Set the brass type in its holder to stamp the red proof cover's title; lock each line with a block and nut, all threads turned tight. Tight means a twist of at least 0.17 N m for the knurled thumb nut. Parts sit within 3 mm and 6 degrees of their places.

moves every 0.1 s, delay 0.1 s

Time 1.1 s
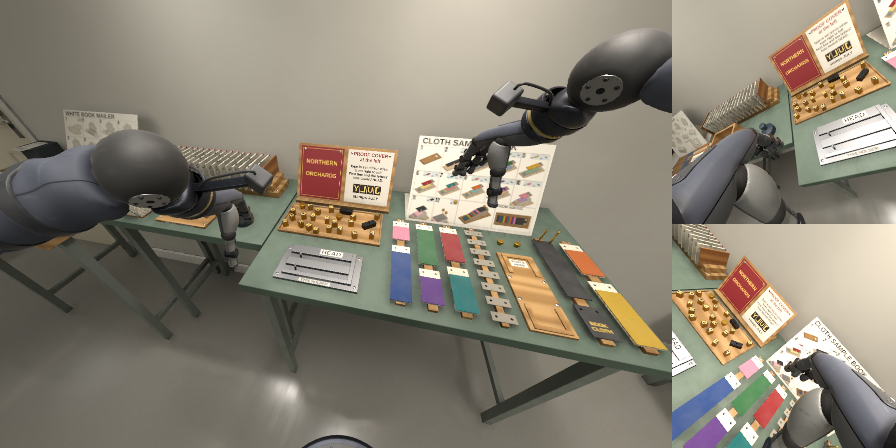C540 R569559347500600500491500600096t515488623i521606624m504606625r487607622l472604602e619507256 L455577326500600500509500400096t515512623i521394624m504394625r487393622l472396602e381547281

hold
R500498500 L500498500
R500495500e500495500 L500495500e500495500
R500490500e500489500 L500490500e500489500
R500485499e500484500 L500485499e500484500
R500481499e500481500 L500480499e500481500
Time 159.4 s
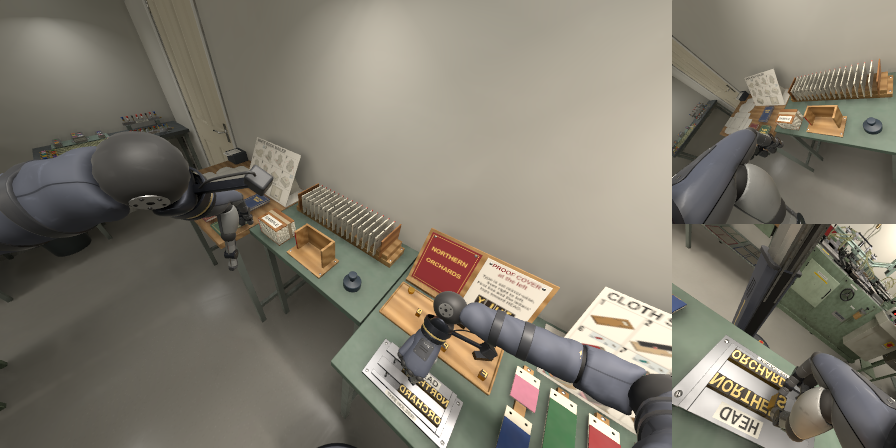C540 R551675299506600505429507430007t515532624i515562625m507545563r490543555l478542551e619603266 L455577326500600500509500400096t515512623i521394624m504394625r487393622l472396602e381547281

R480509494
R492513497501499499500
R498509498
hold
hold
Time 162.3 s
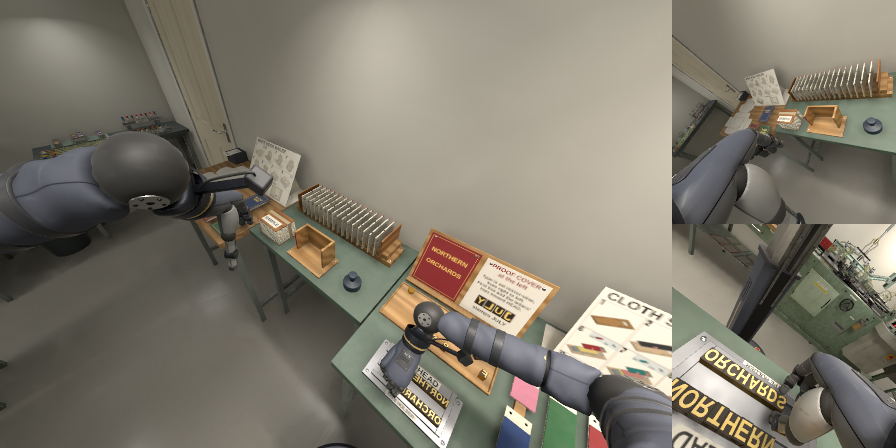C540 R542683295500600500432500427014t515527624i515567625m507544567r490541559l478541554e612610267 L455577326500600500509500400096t515512623i521394624m504394625r487393622l472396602e381547281

Rm499500502r500500504l501498504
R500499500m499500502r500500502
R500494500r500500502l501499503
R501489500m500500502r500500502
R502490500500502500500m500500502
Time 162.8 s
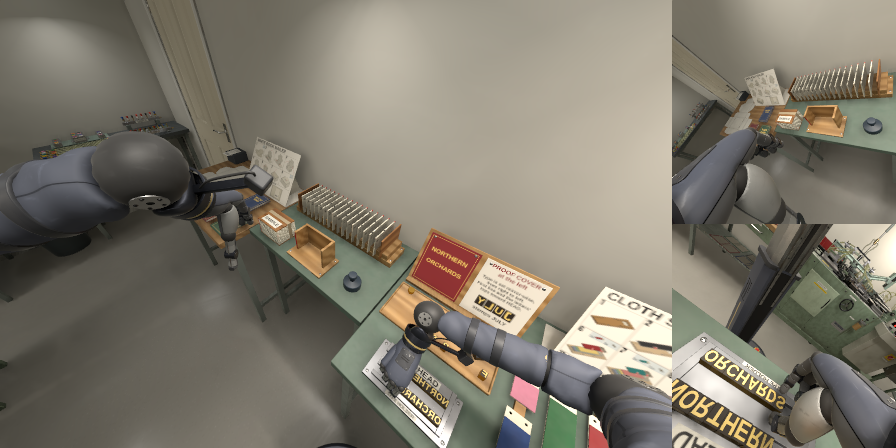C540 R542682295500600500432500427015t515526624i516568625m506544571r490541564l479539559e613610268 L455577326500600500509500400096t515512623i521394624m504394625r487393622l472396602e381547281

R504494500500504499500m500500502
R510495502500510500500m500500502
R517494504500518500500
R526495507500527500500
R533498508500534500500e529470475
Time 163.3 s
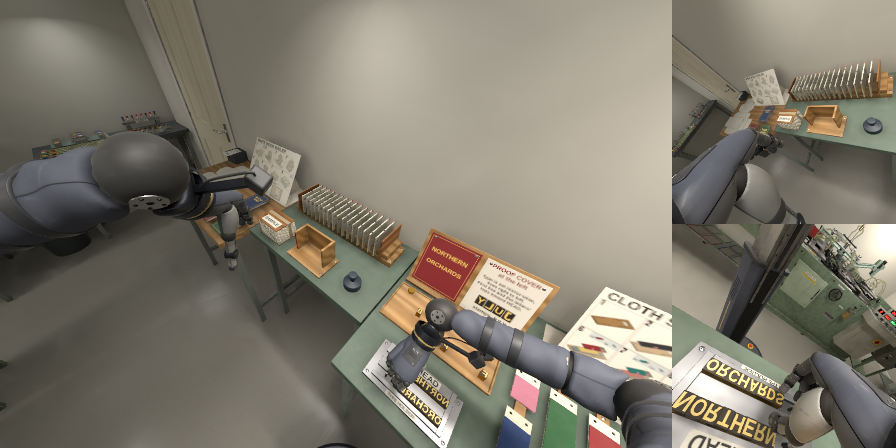C540 R547677296500600500421500438015t515526624i516568625m506544574r490541566l479539560e618605264 L455577326500600500509500400096t515512623i521394624m504394625r487393622l472396602e381547281

R538500509500538500500
R538500510500539501500
R537500510500539501500
R537500510501539500500
R537500510501538499500
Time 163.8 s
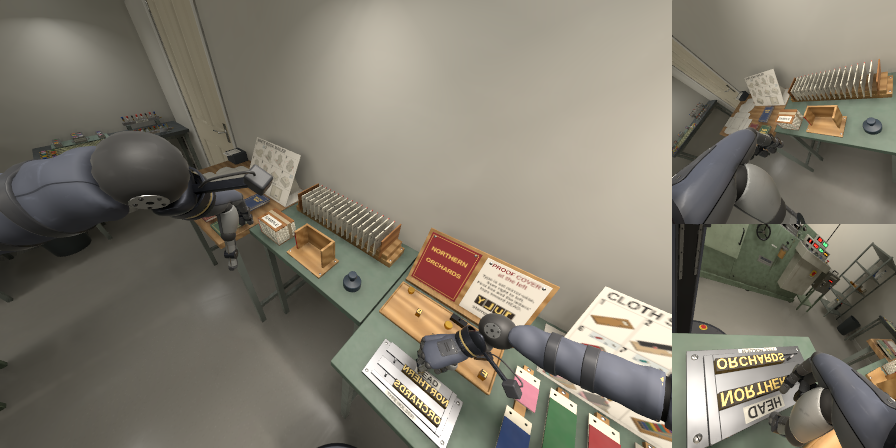C540 R566677302500600499400500505015t515526624i516568625m506544574r490541566l479539560e631588251 L455577326500600500509500400096t515512623i521394624m504394625r487393622l472396602e381547281

R536500510500537500500
R529499508500530500500
R519500505501520500500
R513500503501515500500
R513500503500513499500
